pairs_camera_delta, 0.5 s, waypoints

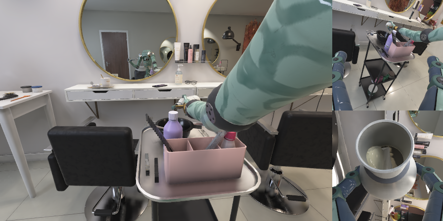R 80 -28 683, -10 -14 99, -13 -98 -15, 49, tips 0 -30 96, 0 30 97. L -307 20 9, 45 -21 87, 87 -13 -48, 83, tips 0 50 96, 0 -49 97. Camera 1154, 0 -95 -32

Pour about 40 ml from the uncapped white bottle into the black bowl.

R: position x=+0 y=-2 z=-1 rotation rx=+1.7 ry=+0.4 rz=-1.3 grip=-15 thumb thumb_x=+0 thumb_y=+39 thumb_z=-19 index index_x=+0 index_y=-51 index_z=-36 | L: position x=+0 y=+0 z=+0 rotation rx=+0.1 ry=+0.0 rz=+0.0
